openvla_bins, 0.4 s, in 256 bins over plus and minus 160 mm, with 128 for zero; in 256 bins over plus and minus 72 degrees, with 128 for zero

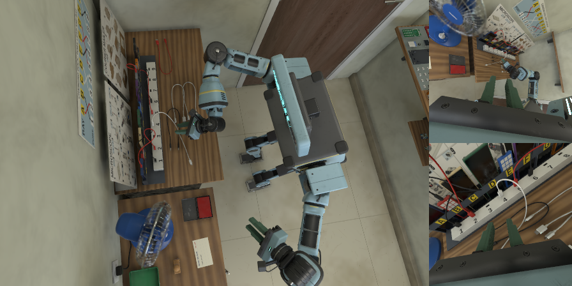R -170 -68 1400, -84 7 55, 22 -87 45, 27. L 125 276 989, -60 -49 63, 27 -87 -42, 22. Base. Camera 1436, 11 -28 -95

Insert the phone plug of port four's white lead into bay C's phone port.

146 166 110 99 173 144 62 128 128 128 128 128 128 51 128 128 128
